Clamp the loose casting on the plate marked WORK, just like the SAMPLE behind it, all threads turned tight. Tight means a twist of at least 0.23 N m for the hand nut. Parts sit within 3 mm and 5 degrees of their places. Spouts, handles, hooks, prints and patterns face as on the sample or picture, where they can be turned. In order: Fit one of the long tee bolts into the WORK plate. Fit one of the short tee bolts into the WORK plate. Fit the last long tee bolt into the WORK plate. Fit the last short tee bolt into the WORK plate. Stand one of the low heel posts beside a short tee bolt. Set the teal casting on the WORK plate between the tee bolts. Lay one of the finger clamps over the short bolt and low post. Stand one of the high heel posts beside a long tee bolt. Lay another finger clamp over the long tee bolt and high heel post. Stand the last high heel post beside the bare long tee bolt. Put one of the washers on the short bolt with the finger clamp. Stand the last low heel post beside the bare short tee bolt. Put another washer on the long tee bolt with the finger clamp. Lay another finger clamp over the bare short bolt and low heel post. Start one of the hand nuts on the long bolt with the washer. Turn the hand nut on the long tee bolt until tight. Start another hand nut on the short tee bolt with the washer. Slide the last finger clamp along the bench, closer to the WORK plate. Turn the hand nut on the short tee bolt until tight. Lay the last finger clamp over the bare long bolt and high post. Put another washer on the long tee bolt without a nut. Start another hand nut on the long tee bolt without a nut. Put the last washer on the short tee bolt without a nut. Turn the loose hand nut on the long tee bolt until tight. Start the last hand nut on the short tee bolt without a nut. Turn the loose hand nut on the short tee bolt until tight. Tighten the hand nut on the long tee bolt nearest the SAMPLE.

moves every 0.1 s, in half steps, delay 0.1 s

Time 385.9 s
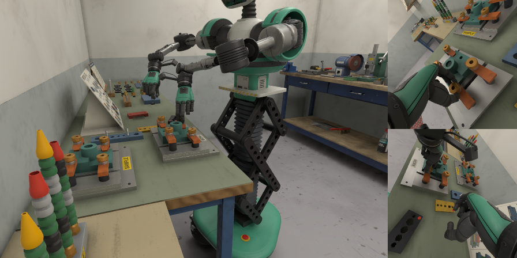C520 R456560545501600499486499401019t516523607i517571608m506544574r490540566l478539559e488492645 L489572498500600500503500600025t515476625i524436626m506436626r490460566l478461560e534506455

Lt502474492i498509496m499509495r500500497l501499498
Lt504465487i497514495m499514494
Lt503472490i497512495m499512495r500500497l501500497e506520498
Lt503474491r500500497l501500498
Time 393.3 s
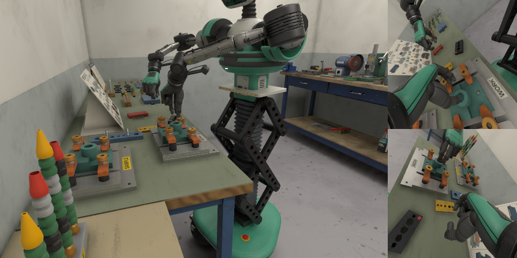C520 R456560545501600499486499401019t516523607i517571608m506544574r490540566l478539559e488492645 L484560479500600500542500409038t515480624i523427626m506427625r490460566l479461560e566486426

L484500427500464500500e525494491
L484500427500464500500e522488493
L486498438500468500500
L490500454500476500500
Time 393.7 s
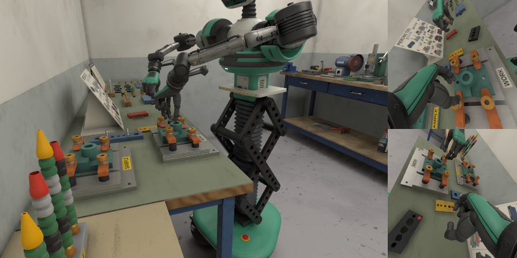C520 R456560545501600499486499401019t516523607i517571608m506544574r490540566l478539559e488492645 L481560465500600500563500422038t515480624i523427626m506427625r490460566l479461560e570485425

L492500469500484500500
L495500482
L498500489
L498500494
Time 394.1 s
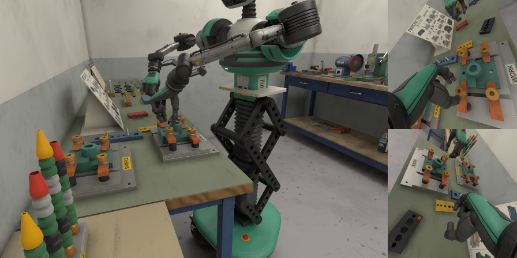C520 R456560545501600499486499401019t516523607i517571608m506544574r490540566l478539559e488492645 L479561457501600501572500431038t515480624i523427626m506427625r490460566l479461560e572485424

hold
hold
hold
hold
L501516502499498498500
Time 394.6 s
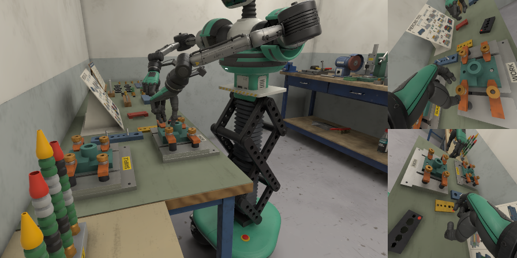C520 R456560545501600499486499401019t516523607i517571608m506544574r490540566l478539559e488492645 L479561457501600500572500431038t515480624i523427626m506427625r490460566l479461560e572485424

L503530501
L502532499498498501500
L499526498
L500518500500500500500
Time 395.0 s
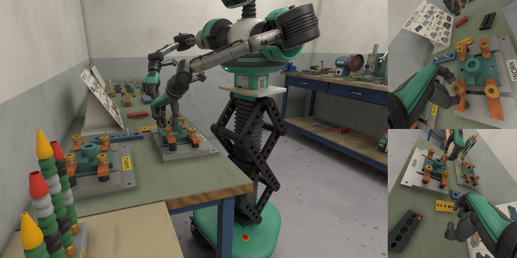C520 R456560545501600499486499401019t516523607i517571608m506544574r490540566l478539559e488492645 L479567457501600500573499432038t515480624i523427626m506427625r490460566l479461560e571487424

L502510499t500497500i500504500m500503500
L500504500t500495500i500506500m500505500
L500502500i500506500m500505500
Lt500496500i500507500m500505500
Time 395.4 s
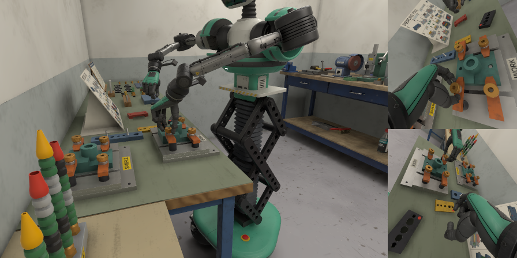C520 R456560545501600499486499401019t516523607i517571608m506544574r490540566l478539559e488492645 L479568457501600500573499431030t515476624i523432626m506431625r490460566l479461560e571488425

Lt500496500i500507500m500505500
Lt500496500i500504500m500505500
Lt500501500i500501499m500505500
Lm500505500
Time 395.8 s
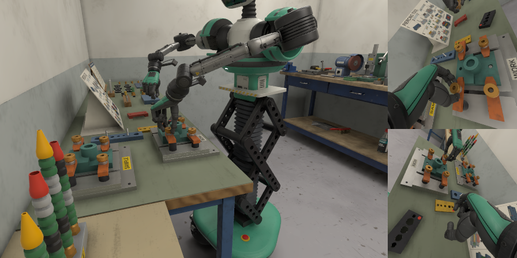C520 R456560545501600499486499401019t516523607i517571608m506544574r490540566l478539559e488492645 L479568457501600500573499432025t515475625i524435626m506436626r490460566l479461560e571488425

Lt501491498i499508498m500503499
Lt502477493i498515496m500509495r500500497l500499498
L500500500500504500500t503469489i498518494m499513493l501500497
L501500502500510500500t502472490m499512494r500500497l501500497
L499500503500516500500t502471490r500500497l501500497
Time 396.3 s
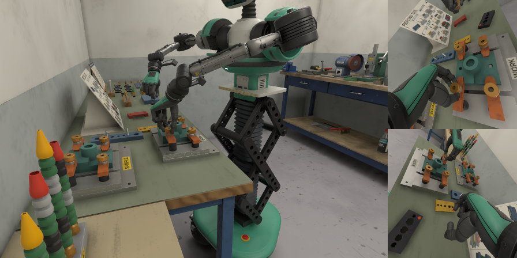C520 R456560545501600499486499401019t516523607i517571608m506544574r490540566l478539559e488492645 L479569456501600500571499429020t516473624i525436626m506439624r490460563l479461557e570489425

L498500504500520500500t503468487i496519493m500512494r500500497
L500500504500522500500t503464485i495521492m500513494r500500497l500500498
L500500504500522500500t502462484m500513494r500500497l500500498e484504505
L500500504500522500500i496522492l500500498
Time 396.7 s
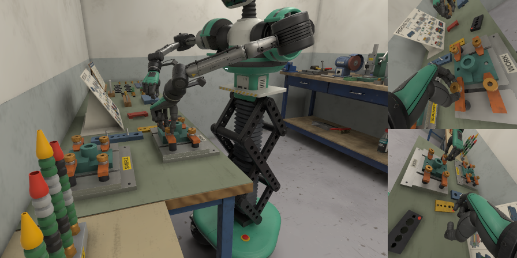C520 R456560545501600499486499401019t516523607i517571608m506544574r490540566l478539559e488492645 L479569457501600500559499419020t518473624i523436626m505441624r490460559l479461554e568491425

L500500504500522500500t500462483i498523491m500512494r500499498l500499498
L502500506502516499500
L502500506502512499500
L504500507500510500500t502463484m500510495r500499499l500499499
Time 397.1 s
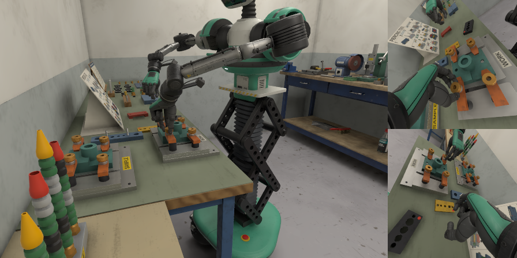C520 R456560545501600499486499401019t516523607i517571608m506544574r490540566l478539559e488492645 L478569456501600500549500413018t515472624i527437626m506443623r490459558l479460552e566492426

L504498507500508500500
L504498507500508500500
L504500507500508500500m500509496r499499499l500499499
L504500507499508498500
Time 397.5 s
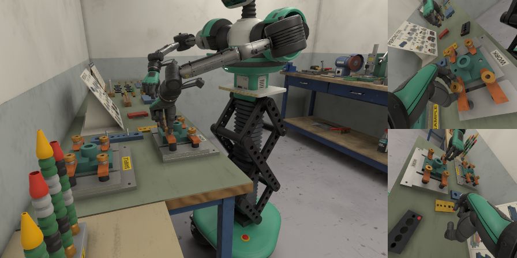C520 R456560545501600499486499401019t516523607i517571608m506544574r490540566l478539559e488492645 L478569457500600500545500411018t515472624i528437626m506442623r490458557l478459551e565493427

L504498507499510498500i492523490m500508496r499499499
L504498507502510499500
L504500507502508499500
L504500507500508500500
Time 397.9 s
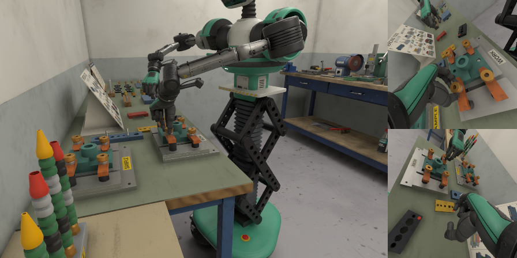C520 R456560545501600499486499401019t516523607i517571608m506544574r490540566l478539559e488492645 L479569457501600500540500409018t515472624i524436626m506442623r489457556l478458551e564493427

L504498507500510500500
L504498507500516500500
L504500507499520498500t509465484i496525489m500507497r500499500
L506498506499522498500
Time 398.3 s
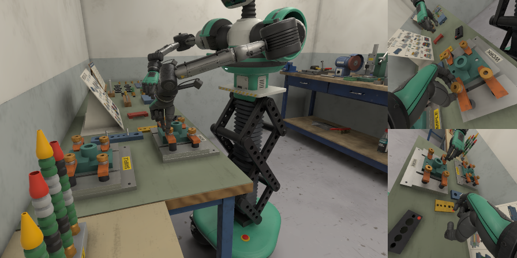C520 R456560545501600499486499401019t516523607i517571608m506544574r490540566l478539559e488492645 L478569457500600500533500405012t507467622i524437626m506444623r489457556l478458551e562494428

L510498505499522498500t513472488i495523492m499511495
L512498497500522500500t511481491
L513498494500522500500t511482492i496518493m500514494e484498508
L511500491499518498500t511483492i499518493m501516493
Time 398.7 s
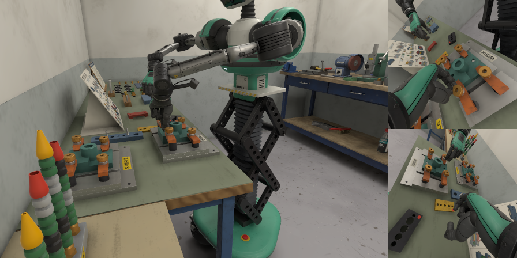C520 R456560545501600499485499401019t516523607i517571608m506544574r490540566l478539559e488492645 L478568459500600500515500401000t507451617i520445624m505443624r490457556l478458551e557495431

L510502489499514498500t512482491m500516492
Lt512481491i500519492m497517492
Li501519492
L510502486499500498500t511482491m498518491
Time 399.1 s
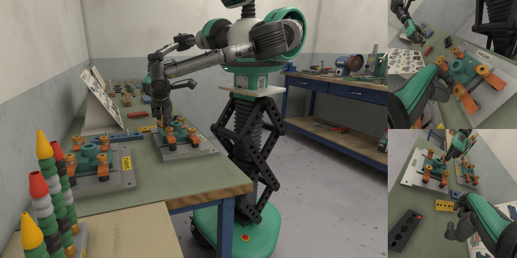C520 R456560545501600499486499401019t516523607i517571608m506544574r490540566l478539559e488492645 L478568460500600500508500400000t509447617i523447625m500443625r490457556l478458551e555495432

hold
Li496520491
L506500487i495521491m500511494
L506492494t503489494
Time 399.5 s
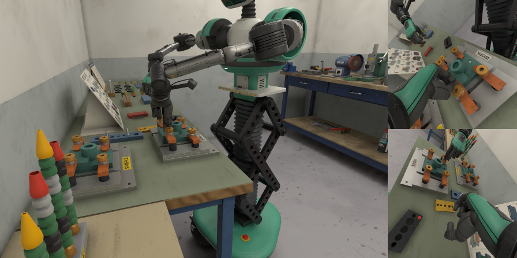C520 R456560545501600499486499401019t516523607i517571608m506544574r490540566l478539559e488492645 L478568459501600501508501400000t516442615i524446626m506451622r490457556l478458551e555495432

L504480500i494521490
L502472499t503488493m500510494
L501470494i494519491
L501478497t502499499i497508497m501500499r500501502l500501501
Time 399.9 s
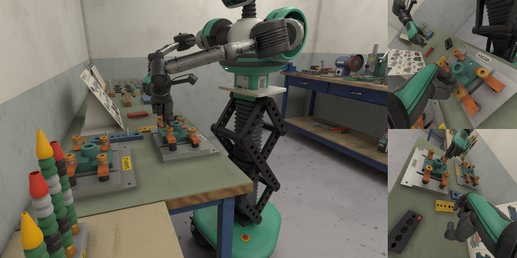C520 R456560545501600499486499401019t516523607i517571608m506544574r490540566l478539559e488492645 L479563459501600500508500400000t516443617i524450624m505459618r490457556l478458551e556493431

L500486500t499520505i501491502m501480506r500501503l501502506
L498492501t498533506i503476503m501473507r500502508
Lt498536506i502478502m501468508r500502507l501502507
Li501481502m500471508
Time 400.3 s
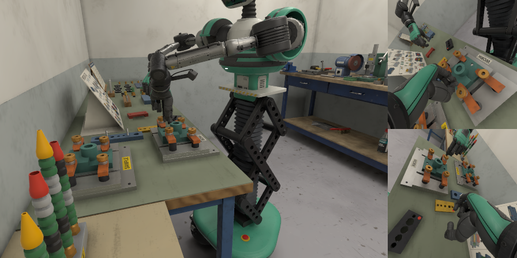C520 R456560545501600499486499401019t516523607i517571608m506544574r490540566l478539559e488492645 L478561460501600500508500400018t515467621i526432627m506437623r490459563l479461557e556492431

Lt499513501i499494499r500501503l500500502
Lt500504501m500497501l500500501
Li499500499r500500501
L505494497
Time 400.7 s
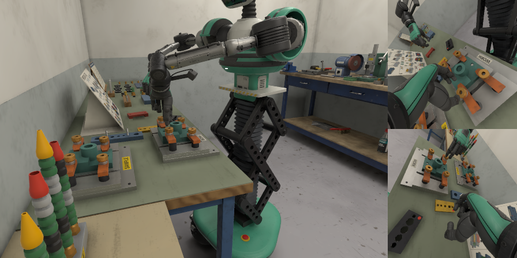C520 R456560545501600499486499401019t516523607i517571608m506544574r490540566l478539559e488492645 L478561459501600500508500400039t514480623i525426626m506426625r490460566l478461560e556492431

L516476487t500500501
L527456475t500504501i499496500m500496500e534472483
L544438462t501506501i499495499m500495500e549468476
L552432455e556470476
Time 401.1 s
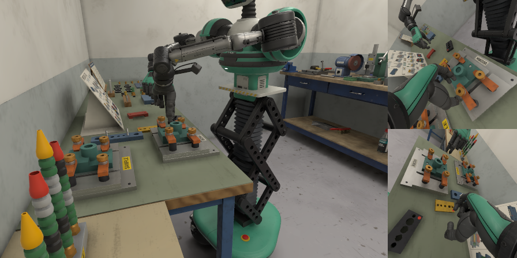C520 R456560545501600499486499401019t516523607i517571608m506544574r490540566l478539559e488492645 L484553454501600500508500400046t514483624i524423626m506423625r490460566l478461560e563488427

L544444462500500500500e546476482
L530458473
L518476484
L509486492
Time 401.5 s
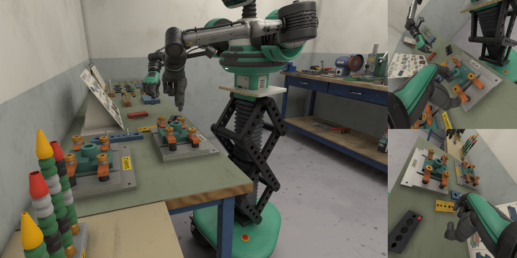C520 R456560545501600499486499401019t516523607i517571608m506544574r490540566l478539559e488492645 L491543448500600500508500400050t515486624i524421625m506421625r490460566l478461560e571484425

L504494495
hold
L502498499
hold
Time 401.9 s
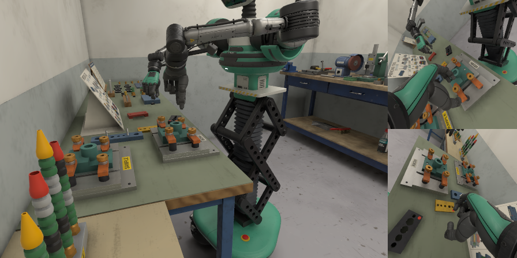C520 R456560545501600499486499401019t516523607i517571608m506544574r490540566l478539559e488492645 L492543447500600500508500400050t515486624i524421625m506421625r490460566l478461560e572484424

hold
hold
hold
hold
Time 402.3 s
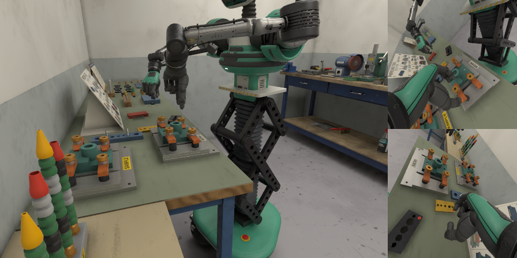C520 R456560545501600499486499401019t516523607i517571608m506544574r490540566l478539559e488492645 L492542447501600500508500400050t515486624i524421625m506421625r490460566l478461560e572484424

hold
hold
hold
hold
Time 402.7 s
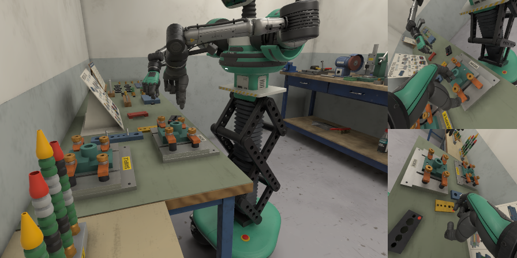C520 R456560545501600499486499401019t516523607i517571608m506544574r490540566l478539559e488492645 L492542447501600500508500400050t515486624i524421625m506421625r490460566l478461560e572484424

done
